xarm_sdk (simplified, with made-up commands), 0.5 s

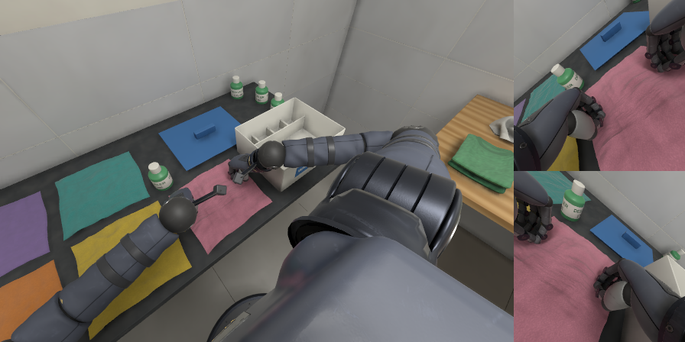R 420 -322 15, 2 8 -100, 100 -3 1, 0, tips 17 52 117, 21 59 123, 4 61 123, -13 63 122, -28 65 109. L 445 -153 14, -1 -9 -100, -96 27 -1, 0, tips 16 -51 118, 21 -58 124, 4 -60 123, -12 -61 122, -28 -63 109. Base. Head -48 52. Camera 100 -56 601, 41 -46 -79, -74 -67 0
right.set_servo_cartesian([419.6, -322.1, 14.6, 179.2, -4.8, 88.4])
right.set_gripper_position(0)
right.move_thumb(16.5, 51.5, 117.2)
right.move_index(21.0, 58.6, 123.4)
right.move_middle(4.3, 61.0, 122.5)
right.move_ring(-12.6, 62.7, 121.7)
right.move_little(-27.8, 64.9, 109.4)
left.set_servo_cartesian([445.3, -152.9, 14.2, -179.2, -5.0, -105.7])
left.set_gripper_position(0)
left.move_thumb(16.0, -50.8, 117.6)
left.move_index(20.9, -57.6, 123.8)
left.move_middle(4.0, -60.1, 122.7)
left.move_ring(-12.2, -61.0, 121.8)
left.move_little(-28.0, -62.6, 109.4)
base.move(0.0, 0.0, 0.0)
head.move(-48.1, 52.0)

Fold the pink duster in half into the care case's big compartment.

right.set_servo_cartesian([419.7, -322.1, 14.5, 179.2, -4.8, 88.4])
right.set_gripper_position(194)
right.move_thumb(14.6, 28.4, 123.9)
right.move_index(20.9, 65.7, 125.1)
right.move_middle(4.3, 65.5, 125.4)
right.move_ring(-12.6, 66.3, 121.7)
right.move_little(-27.8, 68.4, 109.4)
left.set_servo_cartesian([445.3, -153.0, 14.1, -179.3, -5.0, -105.7])
left.set_gripper_position(207)
left.move_thumb(15.0, -27.7, 124.7)
left.move_index(20.8, -65.6, 125.8)
left.move_middle(4.0, -66.8, 125.2)
left.move_ring(-12.3, -66.6, 121.7)
left.move_little(-28.0, -67.9, 109.4)
base.move(0.1, 0.0, 0.0)
